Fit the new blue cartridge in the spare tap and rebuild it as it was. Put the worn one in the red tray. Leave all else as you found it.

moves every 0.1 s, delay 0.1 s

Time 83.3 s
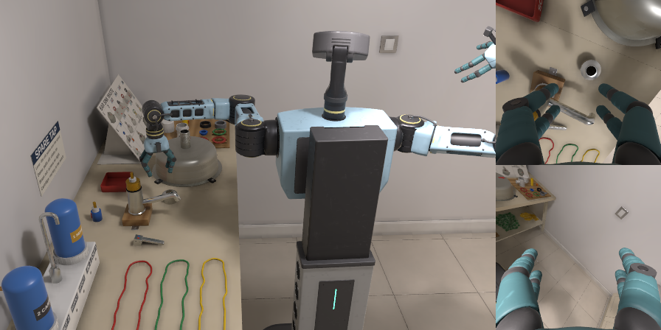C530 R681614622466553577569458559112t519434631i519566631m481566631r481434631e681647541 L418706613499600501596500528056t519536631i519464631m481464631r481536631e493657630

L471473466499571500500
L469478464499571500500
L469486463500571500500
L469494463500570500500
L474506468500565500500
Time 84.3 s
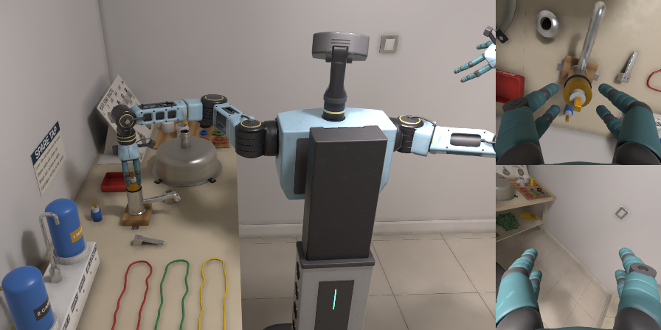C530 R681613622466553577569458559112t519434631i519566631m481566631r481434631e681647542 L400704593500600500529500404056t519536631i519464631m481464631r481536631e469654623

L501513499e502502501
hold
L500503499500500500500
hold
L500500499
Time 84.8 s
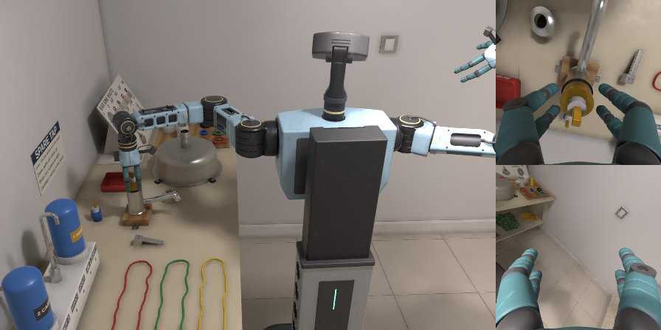C530 R681613622466553577569458559112t519434631i519566631m481566631r481434631e681647542 L400709593500600500527500404056t519536631i519464631m481464631r481536631e470656623

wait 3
L499500500500498500500t500488500i500512500m500512500r500488500
L499499500500496500500
L499499500500494500500t500488500i500512500m500512500r500488500
L499499500500491500500t500493500i500508500m500508500r500492500
L500500500500484500500t500495499i500508498m500508498r500492498
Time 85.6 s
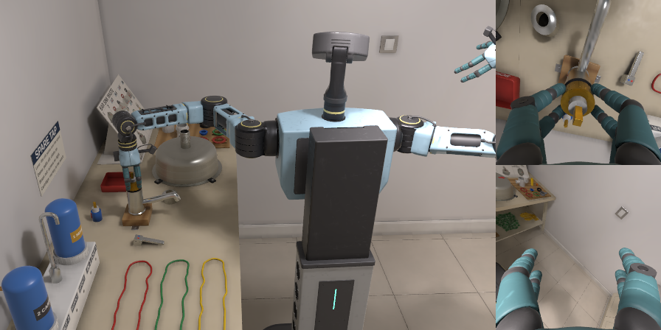C530 R681613622466553577569458559112t519434631i519566631m481566631r481434631e681647542 L400708593500600500531500405033t519524631i519475631m481475631r481525631e469656623

L500500499500473500500t500489496i500517494m500517494r500483494
L500500499500457500500t500485495i500522492m500521492r500479492
L500500499500442500500t500486495r500481493
L500499499500432500500t500486495i500521492m500521492r500480492
L500499499500428500500t499484494i500524490m500523490r500477490
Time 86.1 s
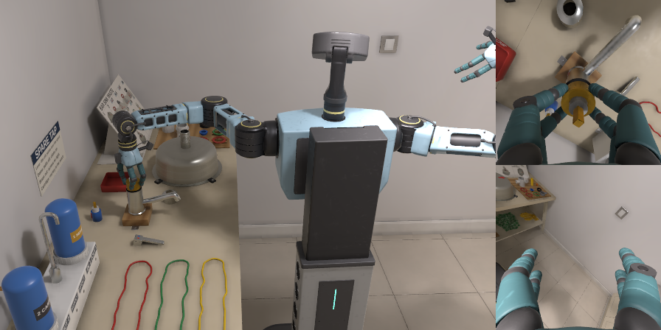C530 R681613622466553577569458559112t519434631i519566631m481566631r481434631e681647542 L400709593500600500573500431027t519522630i519478630m481478630r481521630e470656623

L500499499501426500500t499483493i500527488m500526489r500474488e500496500
L499499499501425500500t499482493i500528487m500527488r500473488
L499499499501425500500
L499499499500425500500
L499499499500425500500
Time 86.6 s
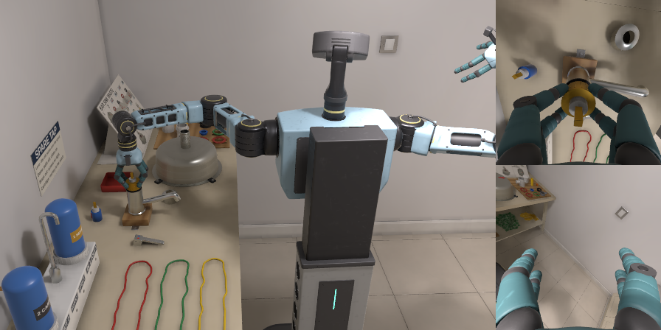C530 R681613622466553577569458559112t519434631i519566631m481566631r481434631e681647541 L400709593500600500597500524026t519521630i519479630m481479630r481521630e469655623

L499499499500425500500
L499499499500425500500e501494501
L499499499500425501500
L499499499500425501500
L499499499500425500500
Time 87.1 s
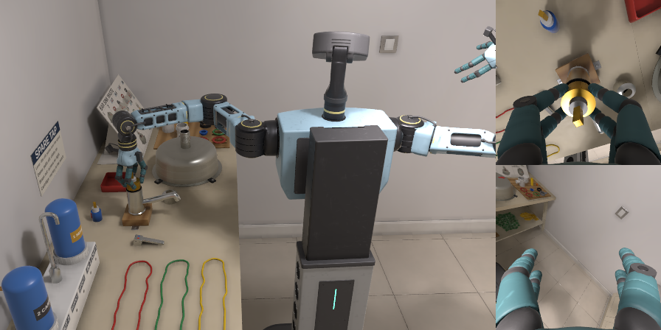C530 R681614622466553577569458559112t519434631i519566631m481566631r481434631e681647541 L400709593500600500531500595026t519521630i519479630m481479630r481521630e469654623

L499499499500425500500
L499499499500425500500
L499499499500425500500
L499499498500425500500e500497500
L499499498500425500500
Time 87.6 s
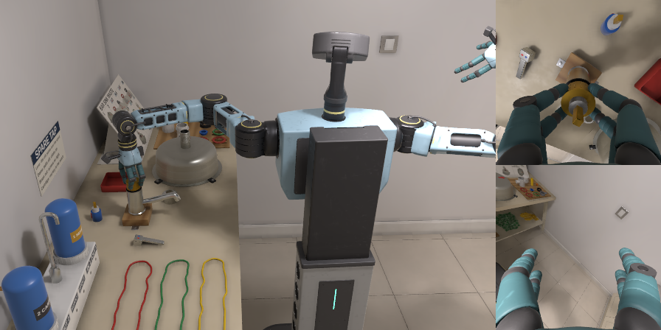C530 R681614622466553577569458559112t519434631i519566631m481566631r481434631e681647542 L400708593500600500436500576026t519521630i519479630m481479630r481521630e469654623

L499499498500425500500
L499499498500425500500
L500499498500429500500
L500499498500448500500
L500499498500469500500
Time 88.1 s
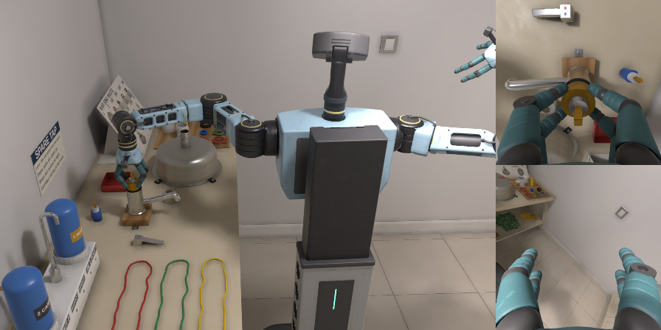C530 R681614623466553577569458559112t519434631i519566631m481566631r481434631e681647541 L400708593500600500401500488026t519521630i519479630m481479630r481521630e469654623

hold
hold
hold
hold
L500499499500503500500t499487496i501522492m501521492r501479492
L499499499500506500500t500495499i500508498m500507498r500493498
